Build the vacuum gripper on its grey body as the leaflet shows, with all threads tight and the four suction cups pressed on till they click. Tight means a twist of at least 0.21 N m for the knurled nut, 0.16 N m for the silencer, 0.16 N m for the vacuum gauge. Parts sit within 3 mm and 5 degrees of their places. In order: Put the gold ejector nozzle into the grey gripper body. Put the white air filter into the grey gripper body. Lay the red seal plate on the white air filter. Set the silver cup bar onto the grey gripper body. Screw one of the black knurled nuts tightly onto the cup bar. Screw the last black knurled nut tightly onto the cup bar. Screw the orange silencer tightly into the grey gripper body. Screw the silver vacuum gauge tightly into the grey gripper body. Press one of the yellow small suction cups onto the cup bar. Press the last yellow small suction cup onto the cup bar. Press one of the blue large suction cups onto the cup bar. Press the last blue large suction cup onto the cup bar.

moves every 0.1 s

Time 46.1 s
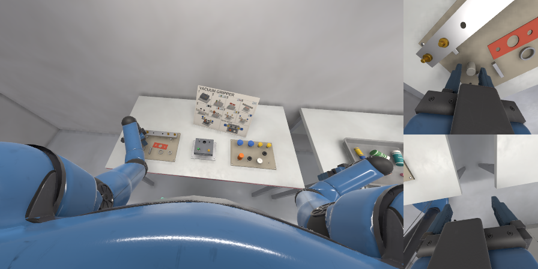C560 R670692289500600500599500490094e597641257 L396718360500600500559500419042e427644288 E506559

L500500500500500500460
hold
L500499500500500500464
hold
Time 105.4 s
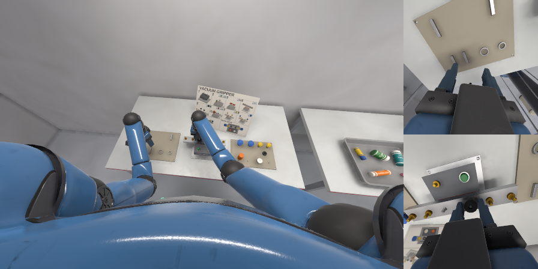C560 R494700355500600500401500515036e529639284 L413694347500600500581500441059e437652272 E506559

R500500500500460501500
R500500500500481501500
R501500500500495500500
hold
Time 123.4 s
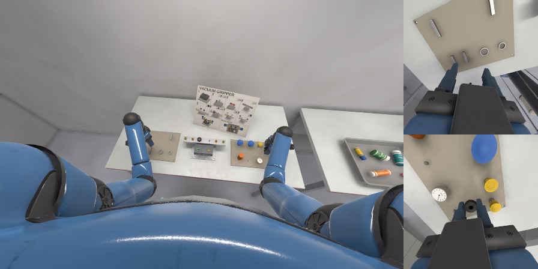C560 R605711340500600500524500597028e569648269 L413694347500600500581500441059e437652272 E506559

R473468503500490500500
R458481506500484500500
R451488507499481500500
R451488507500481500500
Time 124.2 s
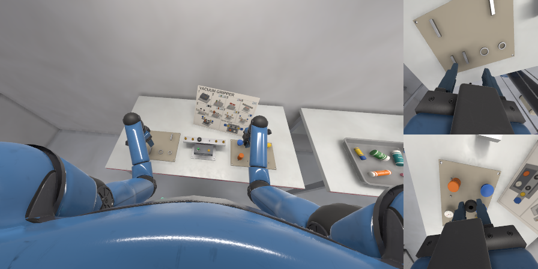C560 R566697346500600500472500596028e557650267 L413694347500600500581500441059e437652272 E506559

R452489507500481500500
R452489507500482500500
R452490507500482501500
R452493507500481501500
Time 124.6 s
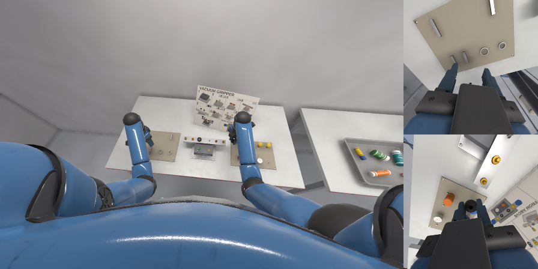C560 R545693349500600500446500584028e551650270 L413694347500600500581500441059e438652272 E506559

R453496507500481500500
R453498507500481500500
R453499507500482501500
R453500507500482501500
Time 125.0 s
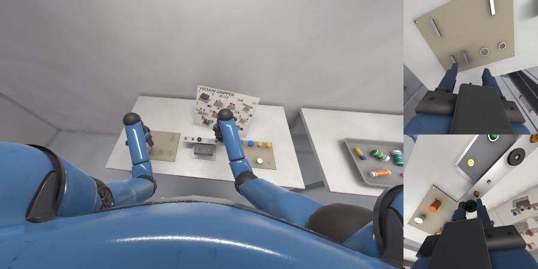C560 R524692352500600500424500565028e544647275 L413694347500600500581500441059e437652272 E506559

R459500506500484500500
R467501504500487500500
R479503503500492501500
R490504501500496501500
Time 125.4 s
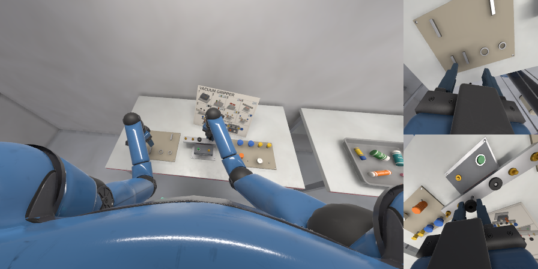C560 R512693354500600500415501552028e538644279 L413694347500600500581500441059e438652272 E506559

R496503500
hold
hold
R500500500
hold
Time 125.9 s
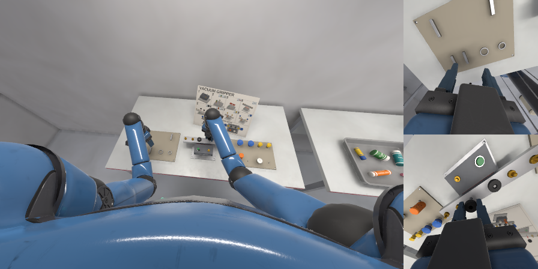C560 R511694354500600500414500551028e537644279 L413694347500600500581500441059e437652272 E506559

hold
hold
R501504500
R501509500
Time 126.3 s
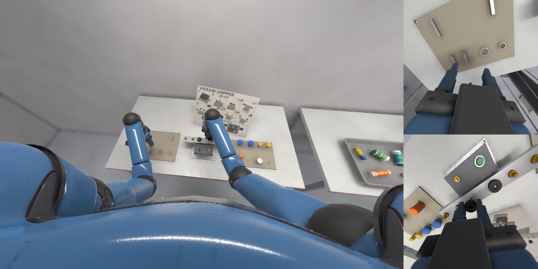C560 R511695354500600500414500551028e537644279 L413694347500600500581500441059e437652272 E506559

R500509500
R500508499
R500507500
R500507500
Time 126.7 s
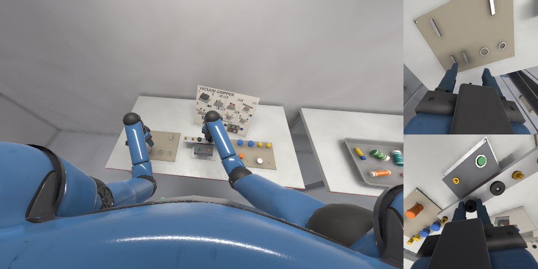C560 R511699354500600500414500551028e538644279 L413694347500600500581500441059e438652272 E506559

R500504500
hold
hold
hold
R500501500500522500500
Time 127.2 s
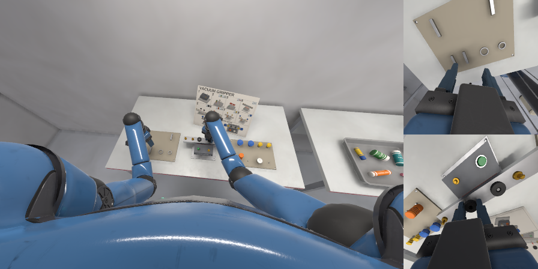C560 R511699354500600500414500551028e538644279 L413694347500600500581500441059e437652273 E506559

R500501500501544500500
R500501500500552500500
R500501500500553500500
R500501500500554500500
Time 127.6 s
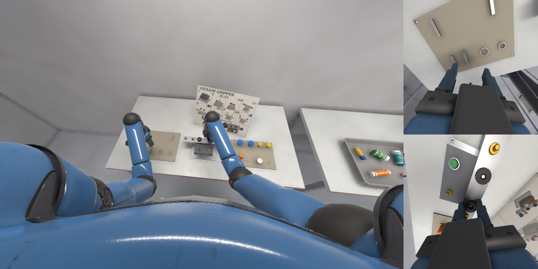C560 R511699354500600500469500595028e538644279 L413694347500600500581500441059e437652272 E506559

R500501500500554500500
R500501500500554500500
R500501501500554500500
R500501501500553500500
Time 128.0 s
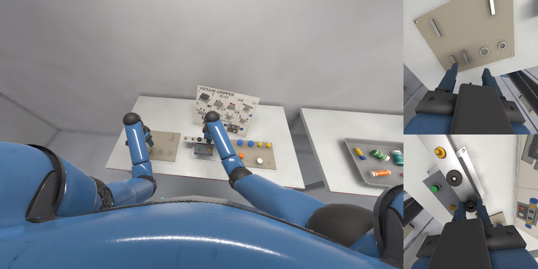C560 R511699354500600500547500588028e538644279 L413694347500600500581500441059e437652272 E506559

R500501501500553500500
R500501501500554500500
R500501501500554500500
R500501501500553500500
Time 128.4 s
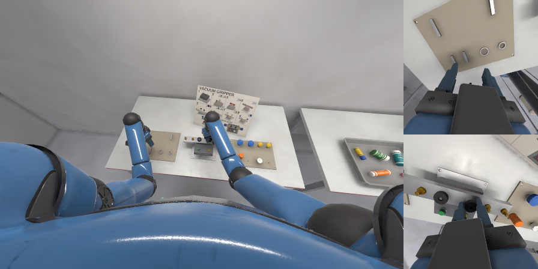C560 R511699354500600500593500536028e538644279 L413694347500600500581500441059e437652273 E506559

R500501501500553500500
R500501501500554500500
R500501501500554500500
R500501501500554500500
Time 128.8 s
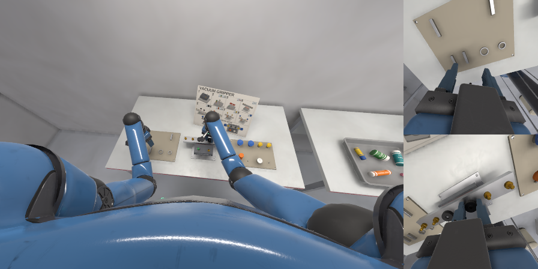C560 R511699354500600500591500458028e538644279 L413694347500600500581500441059e437652273 E506559

R500501501500554500500
R500501501500553500500
R500501501500553500500
R500501501500554500500
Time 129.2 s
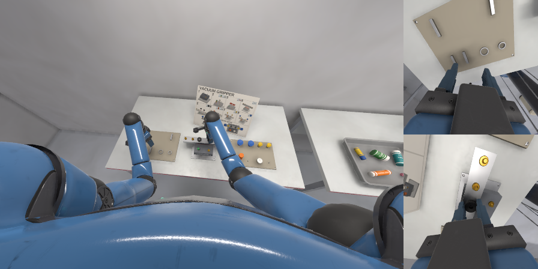C560 R511699354500600500524500403028e538644279 L413694347500600500581500441059e437652273 E506559

R500501501500554500500
R500501501500554500500
R500501501500554500500
R500501501500553500500
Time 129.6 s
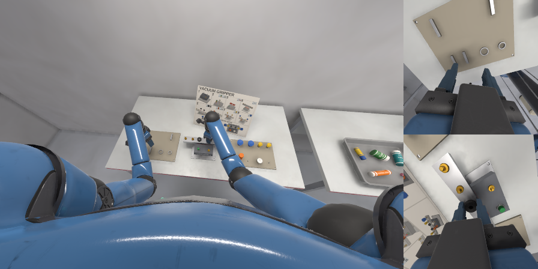C560 R511700354500600500446500416028e538644279 L413694347500600500581500441059e437652273 E506559

R500501501500550500500
R500501501500531500500
R500501501500511500500
hold
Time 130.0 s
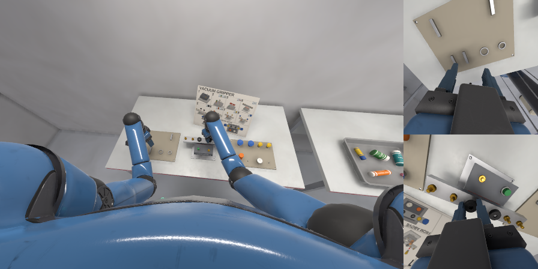C560 R511700354500600500414500450028e538644279 L413694347500600500581500441059e437652273 E506559

hold
R500501501500500500510
R500501501500500500508
hold
hold
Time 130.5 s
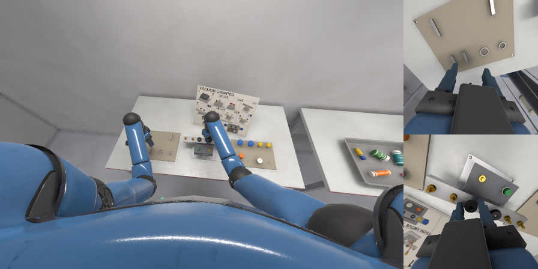C560 R511700354500600500413500450036e538644279 L413694347500600500581500441059e437652272 E506559

R500500500500488500500
R500499499500466500500
R500499499500450500500
R500500500500446500500
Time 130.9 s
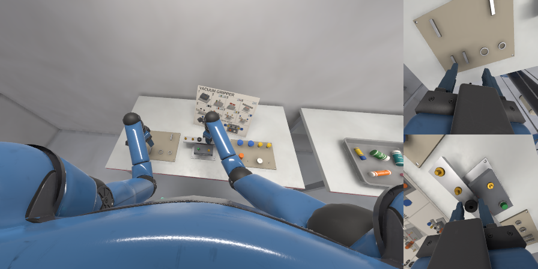C560 R511700354500600500452500412036e538644279 L413694347500600500581500441059e437652272 E506559

R500500500500445500500
R500499500500445501500
R500500500500445501500
R500500500500445500500
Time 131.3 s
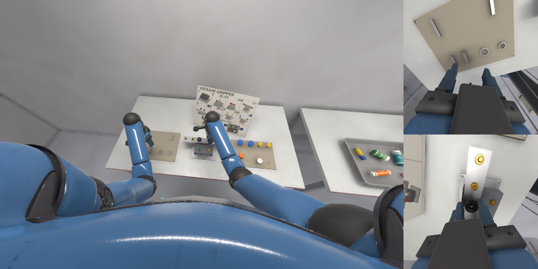C560 R511700354500600500533500406036e538644278 L413694347500600500581500441059e437652272 E506559

R500500499500445500500
R500499499500445500500
R501499500500445500500
R500500500500445500500
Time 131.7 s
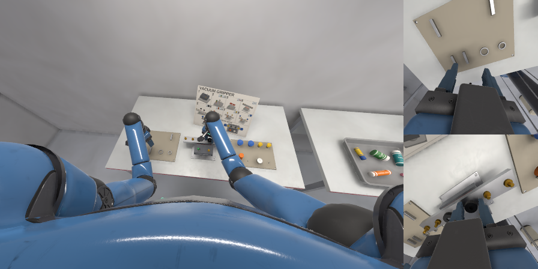C560 R511700354500600500592500462036e538644279 L413694347500600500581500441059e437652272 E506559

R500500500500445500500
R500500500500445500500
R500499500500445500500
R500499500500446500500
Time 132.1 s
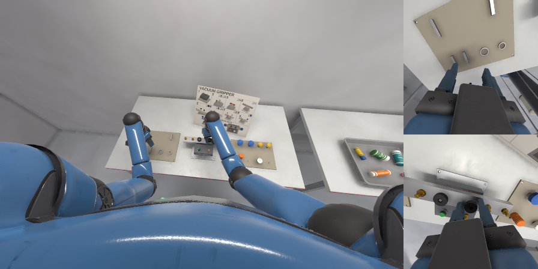C560 R511700354500600500590500543036e538644279 L413694347500600500581500441059e437652272 E506559

R500499499500445500500
R500500499500445500500
R500500500500445500500
R500500500500445500500
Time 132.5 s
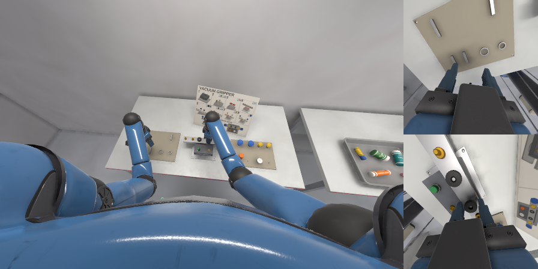C560 R511700354500600500529500596036e538644279 L413694347500600500581500441059e437652272 E506559

R500500500501445500500
R500500500501445500500
R500499500500445500500
R500499500500445500500
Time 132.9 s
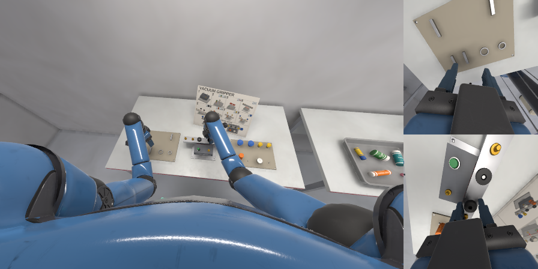C560 R511700354500600500457500590036e538644278 L413694347500600500581500441059e437652272 E506559

R500500499500446500500
R500500499500446500500
R500499500500445500500
R500499500500445500500
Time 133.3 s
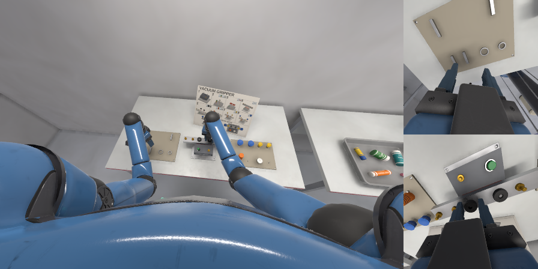C560 R511700354500600500404500530036e538644278 L413694347500600500581500441059e437652272 E506559

R500500500500457500500
R500500500500479500500
hold
hold
R500500500500501500464
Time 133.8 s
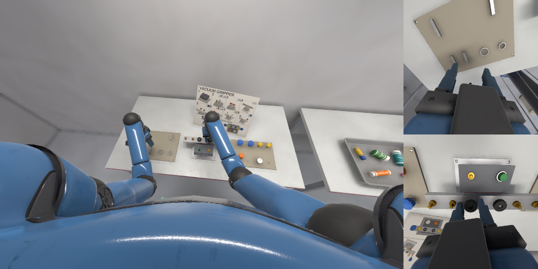C560 R511700354500600500400500490036e538644278 L413694347500600500581500441059e437652272 E506559

hold
hold
hold
R500499499500503500500
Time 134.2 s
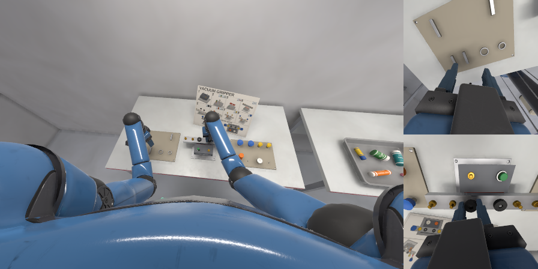C560 R511700354500600500400500491028e537644279 L413694347500600500581500441059e437652272 E506559

R500500499500522500500
R500500499500541500500
R500500499500549500500
R500500499500551500500
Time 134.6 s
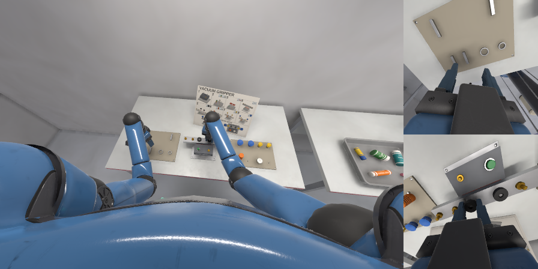C560 R511700354500600500409500541028e538644278 L413694347500600500581500441059e437652272 E506559

R500500499500552500500
R500500500500552500500
R499500500500551500500
R499500500500551500500
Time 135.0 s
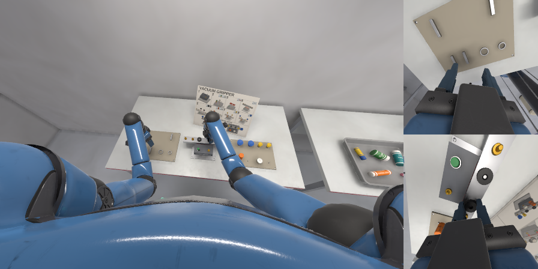C560 R511700354500600500464500593028e538644278 L413694347500600500581500441059e437652272 E506559

R499500500500552500500
R499500500500552500500
R499500500500551500500
R499500500500551500500
